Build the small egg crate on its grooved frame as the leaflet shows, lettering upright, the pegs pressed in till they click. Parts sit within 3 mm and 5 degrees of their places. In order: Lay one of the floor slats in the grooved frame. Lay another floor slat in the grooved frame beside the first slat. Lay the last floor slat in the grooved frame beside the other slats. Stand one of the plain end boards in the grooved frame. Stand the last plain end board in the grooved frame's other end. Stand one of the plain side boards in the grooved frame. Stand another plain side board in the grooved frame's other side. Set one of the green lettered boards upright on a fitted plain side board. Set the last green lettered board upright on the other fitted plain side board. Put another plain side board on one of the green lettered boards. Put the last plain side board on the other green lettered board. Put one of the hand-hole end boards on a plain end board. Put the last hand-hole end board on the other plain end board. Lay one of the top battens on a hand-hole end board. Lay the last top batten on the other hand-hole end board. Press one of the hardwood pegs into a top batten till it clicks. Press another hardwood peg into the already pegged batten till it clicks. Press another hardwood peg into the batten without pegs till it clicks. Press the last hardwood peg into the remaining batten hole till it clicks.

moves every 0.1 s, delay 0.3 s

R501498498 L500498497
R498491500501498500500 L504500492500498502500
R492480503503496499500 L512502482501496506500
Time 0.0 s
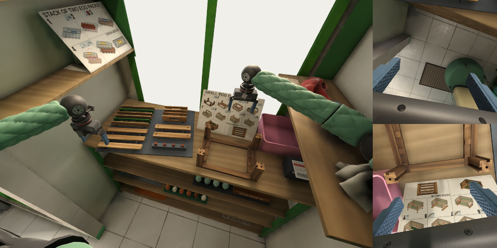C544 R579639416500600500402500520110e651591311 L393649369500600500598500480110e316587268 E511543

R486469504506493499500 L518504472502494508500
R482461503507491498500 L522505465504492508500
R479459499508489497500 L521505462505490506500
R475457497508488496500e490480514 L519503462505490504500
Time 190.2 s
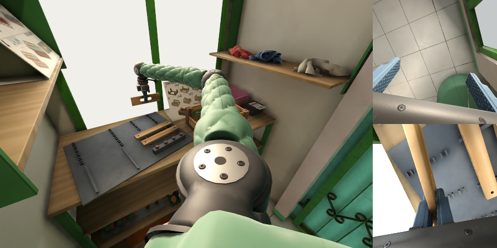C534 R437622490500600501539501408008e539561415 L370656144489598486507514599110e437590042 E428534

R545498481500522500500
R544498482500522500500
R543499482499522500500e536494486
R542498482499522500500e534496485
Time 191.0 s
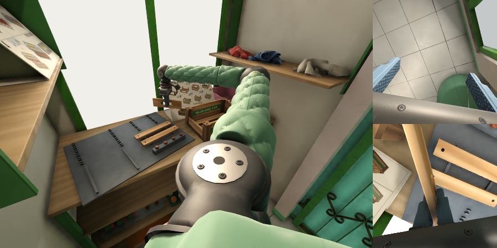C534 R474623475500600500474500403008e578555403 L370657144489598486507514599110e437591042 E428534

R547497481500523500500e536492475
R549498480500522500500e536492473
R549499480500521500500e537493470
R548499480500520500500e534492470
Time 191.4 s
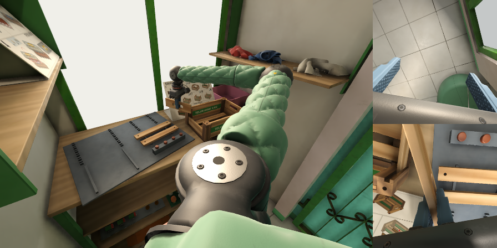C534 R493622468500600500444500417008e594551394 L370657144489598486507514599110e437591042 E428534

R542501482499516500500e526494475
R535502485499513500500e522496478
R525504490500509500500
R516505494500505500500
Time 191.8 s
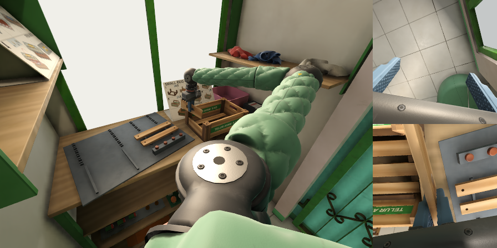C534 R511623461500600501423500436008e610548380 L369657144489598486507514599110e437592042 E428534

R507504496500502500500
hold
hold
hold
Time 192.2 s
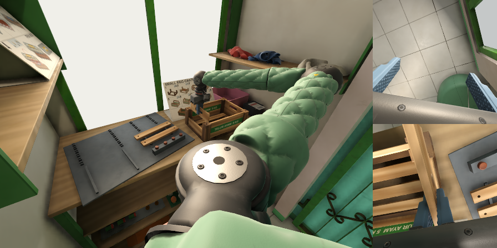C534 R524625456500600500413500450008e617547373 L369657145489598486507514599110e436592043 E428534

R496498507499500499500
R491498515498500498500
R489500517497500498500
R491501515498500499500
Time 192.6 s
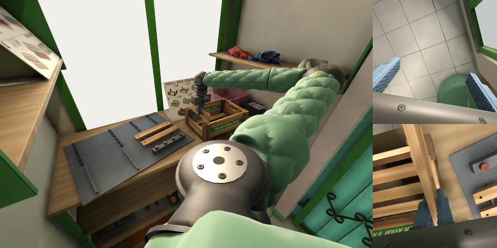C534 R525626455500600500413500451008e617547373 L369657145489598486507514599110e436592043 E428534

R495502510499500499500
R498503504
R499504501500500500500
R500505500
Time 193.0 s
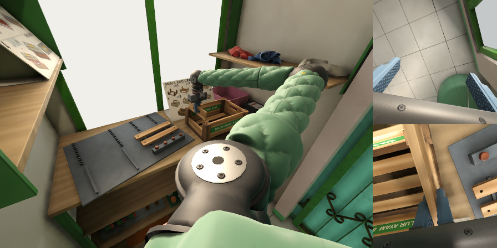C534 R521627462502600496413500451008e611547380 L369657144489598486507515599110e437592042 E428534

R500505500e498504502
R500503500e499504501
R500502500501500501500
R501501499502500501500
